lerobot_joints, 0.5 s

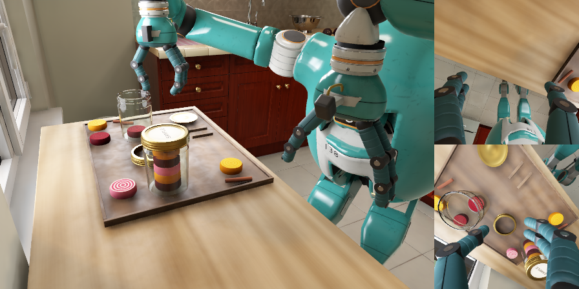R joints 103 92 -45 105 110 -111 -71, 453 -337 164, -1 3 -100, -44 90 3, 59, tips 0 -39 145, 12 38 146, -12 38 146. L joints 127 59 -70 105 -71 98 -13, 462 92 129, 0 0 -100, 0 -100 0, 126, tips 0 75 145, 12 -74 147, -12 -74 147. Torso joints 371. Base. Camera 857 243 363, -64 -63 -45, -71 71 2
{"right_j1.pos": 103.4, "right_j2.pos": 91.5, "right_j3.pos": -45.2, "right_j4.pos": 104.8, "right_j5.pos": 109.6, "right_j6.pos": -111.1, "right_j7.pos": -71.0, "right_grip.pos": 47, "right_thumb_x.pos": 0.0, "right_thumb_y.pos": -38.7, "right_thumb_z.pos": 145.1, "right_index_x.pos": 11.5, "right_index_y.pos": 37.6, "right_index_z.pos": 146.5, "right_middle_x.pos": -11.5, "right_middle_y.pos": 37.6, "right_middle_z.pos": 146.2, "left_j1.pos": 126.9, "left_j2.pos": 58.9, "left_j3.pos": -70.4, "left_j4.pos": 104.9, "left_j5.pos": -70.9, "left_j6.pos": 98.3, "left_j7.pos": -13.4, "left_grip.pos": 100, "left_thumb_x.pos": 0.0, "left_thumb_y.pos": 75.1, "left_thumb_z.pos": 145.4, "left_index_x.pos": 11.5, "left_index_y.pos": -74.0, "left_index_z.pos": 146.6, "left_middle_x.pos": -11.5, "left_middle_y.pos": -74.0, "left_middle_z.pos": 146.6, "t1.pos": 370.7, "forward.pos": 0.0, "left.pos": 0.0, "turn_left.pos": 0.0}

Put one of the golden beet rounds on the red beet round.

{"right_j1.pos": 107.7, "right_j2.pos": 79.8, "right_j3.pos": -50.8, "right_j4.pos": 117.4, "right_j5.pos": 109.1, "right_j6.pos": -104.9, "right_j7.pos": -51.0, "right_grip.pos": 48, "right_thumb_x.pos": 0.0, "right_thumb_y.pos": -39.5, "right_thumb_z.pos": 145.2, "right_index_x.pos": 11.5, "right_index_y.pos": 38.5, "right_index_z.pos": 146.5, "right_middle_x.pos": -11.5, "right_middle_y.pos": 38.4, "right_middle_z.pos": 146.3, "left_j1.pos": 126.9, "left_j2.pos": 59.0, "left_j3.pos": -70.3, "left_j4.pos": 104.9, "left_j5.pos": -70.8, "left_j6.pos": 98.3, "left_j7.pos": -13.4, "left_grip.pos": 100, "left_thumb_x.pos": 0.0, "left_thumb_y.pos": 75.1, "left_thumb_z.pos": 145.4, "left_index_x.pos": 11.5, "left_index_y.pos": -74.0, "left_index_z.pos": 146.6, "left_middle_x.pos": -11.5, "left_middle_y.pos": -74.0, "left_middle_z.pos": 146.6, "t1.pos": 370.6, "forward.pos": 0.1, "left.pos": 0.0, "turn_left.pos": 0.0}
